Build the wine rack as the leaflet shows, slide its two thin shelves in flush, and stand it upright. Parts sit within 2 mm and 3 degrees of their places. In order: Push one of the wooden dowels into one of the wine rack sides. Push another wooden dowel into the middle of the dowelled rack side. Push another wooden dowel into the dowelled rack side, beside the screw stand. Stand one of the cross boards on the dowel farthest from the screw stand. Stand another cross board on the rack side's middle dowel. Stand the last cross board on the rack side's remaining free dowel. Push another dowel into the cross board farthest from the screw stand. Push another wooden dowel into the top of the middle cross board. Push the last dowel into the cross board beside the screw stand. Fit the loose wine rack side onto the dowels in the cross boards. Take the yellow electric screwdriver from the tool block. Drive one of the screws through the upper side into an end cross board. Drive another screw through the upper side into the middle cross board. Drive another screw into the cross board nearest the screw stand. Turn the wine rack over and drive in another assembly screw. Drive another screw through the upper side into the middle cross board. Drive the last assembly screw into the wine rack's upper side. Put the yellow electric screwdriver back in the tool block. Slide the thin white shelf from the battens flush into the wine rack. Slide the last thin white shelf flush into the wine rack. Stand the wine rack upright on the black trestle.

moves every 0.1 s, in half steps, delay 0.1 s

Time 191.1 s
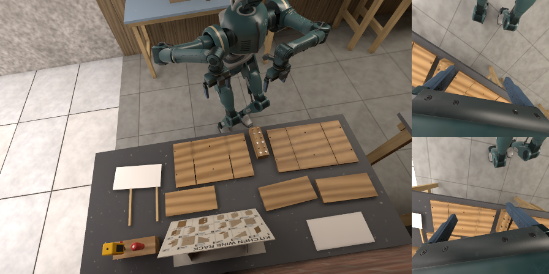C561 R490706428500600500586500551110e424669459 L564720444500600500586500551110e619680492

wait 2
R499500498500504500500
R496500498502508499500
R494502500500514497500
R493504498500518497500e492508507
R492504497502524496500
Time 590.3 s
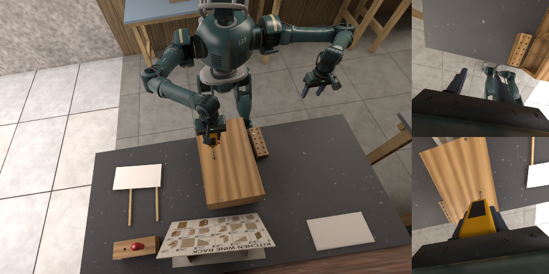C561 R484691353500600499401500486042e427651401 L596700410498600499401498485058e635668471

R500508500
R500510500
R500514500
R500514500
R498514501
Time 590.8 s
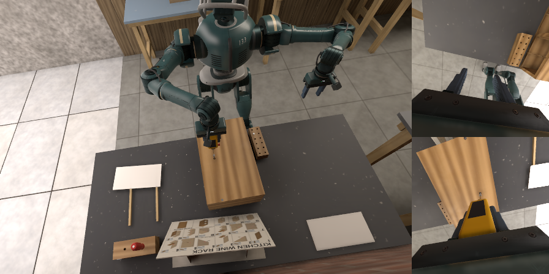C561 R484694352500600499401500486042e427653400 L596700410498600499401498485058e635668471

R498514501
R500514500
R500510500
R500510500
R500510500
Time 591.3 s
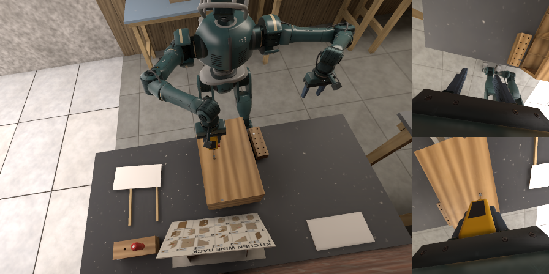C561 R484696353500600499401500486042e426654400 L596700410498600499401498485058e635668471

hold
R500510500501500502500
hold
hold
R499516498
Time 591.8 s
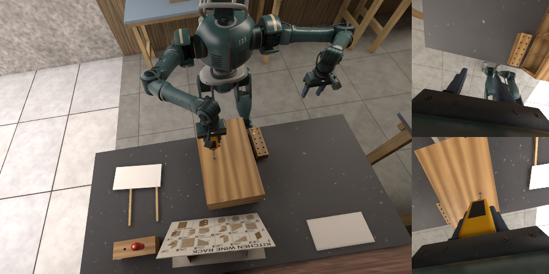C561 R484697353500600499401499485042e426654400 L596700410498600499401498485058e635668471

R499524498
R497530500
R499532498
R499534498
R499536498
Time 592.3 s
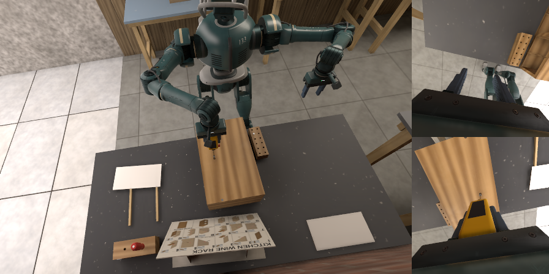C561 R484697353500600498401500485042e426654400 L596700411498600498401498485058e635668471

R497538497
hold
hold
R499536496
R499536496
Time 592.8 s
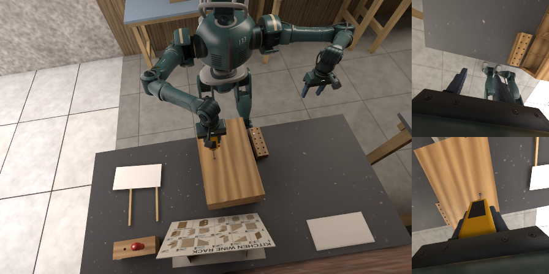C561 R484698353500600498401500485042e425655400 L596700411498600498401498485058e635668471

R499536498
R497536497
R497536497
R499536496
R499536496
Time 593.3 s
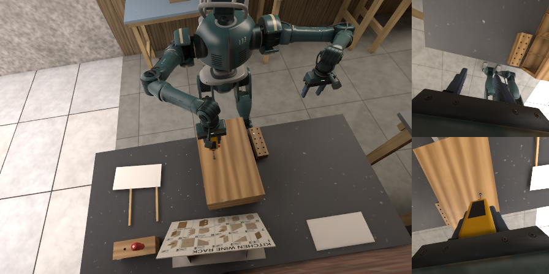C561 R484698353500600498401500484042e425655400 L596700411498600498401498485058e635668471

R499536496
R497536497
R497536497
R497536497
R499536496
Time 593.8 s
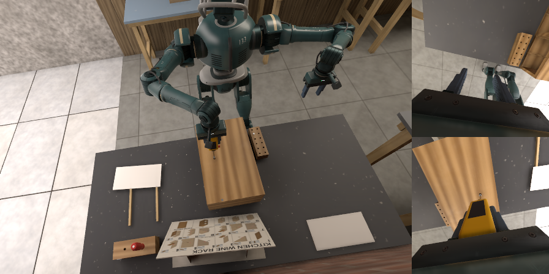C561 R484699353500600498401499484042e425655400 L596700411498600498401498485058e635668471

R499536496
R497538497
hold
R497536497
R499536496
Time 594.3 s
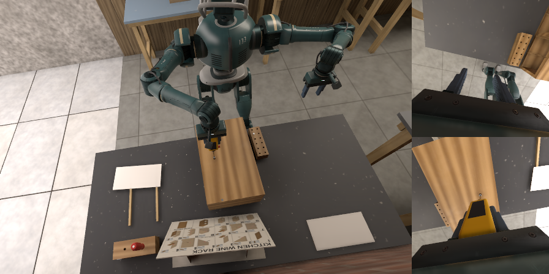C561 R484700353500600498401499484042e425656400 L596700411498600498401498485058e635668471

R499538496
hold
R497538497
hold
R497538497
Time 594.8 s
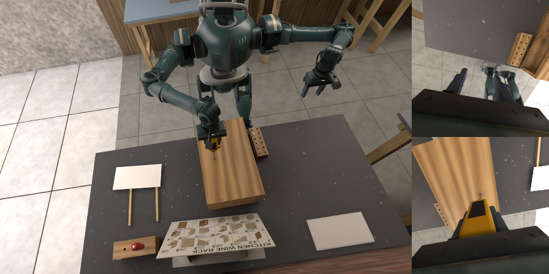C561 R484701353500600498401499483042e425656400 L596700411498600498401498485058e635668471

hold
R499538496
hold
R497538497
R497538497
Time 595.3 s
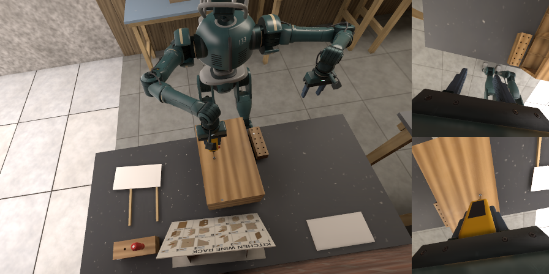C561 R484701353500600498401499483042e425656400 L596700411498600498401498485058e635668471

hold
R499538496
hold
R497538497
R497538497
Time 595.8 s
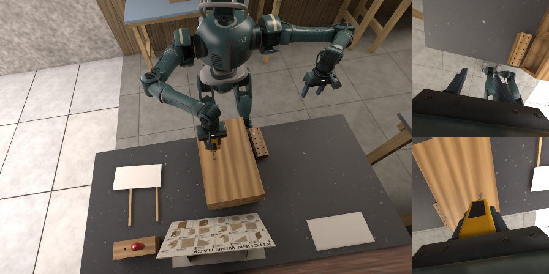C561 R484702353499600498402499483042e425657400 L596700411498600498401498485058e635668471

hold
R499538496
hold
R497538497
R497538497
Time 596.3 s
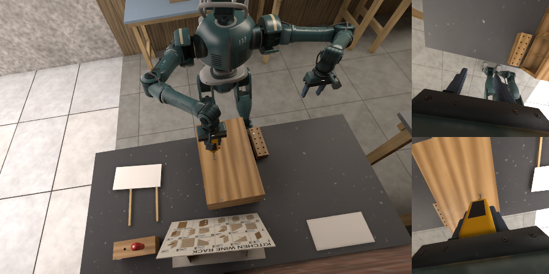C561 R484703353499600498402499482042e425657399 L596700411498600498401498485058e635668471

hold
R497538497
hold
R497538497
hold
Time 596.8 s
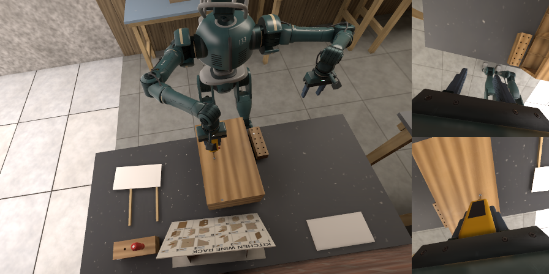C561 R484703353500600498402499482042e425657400 L596700411498600498401498485058e635668471

R499538496
hold
R497538497
R497538497
hold
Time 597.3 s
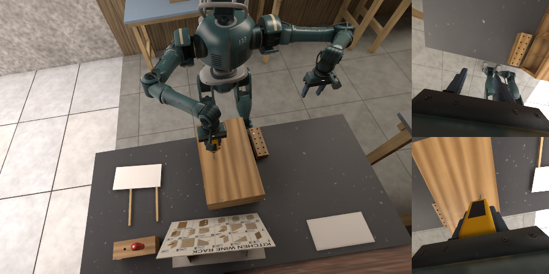C561 R484704353499600498402499482042e425658399 L596700411498600498401498485058e635668471

hold
hold
hold
hold
hold
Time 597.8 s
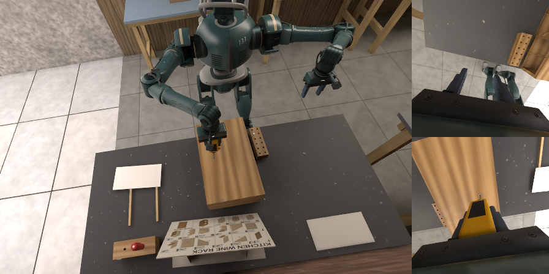C561 R484704353499600498402499481042e425658399 L596700411498600498401498485058e635668471

R497534497
R497536497
R497538497
hold
R496540495
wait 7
R499538496503504500500
R499534496503500500500
R499528496503500500500
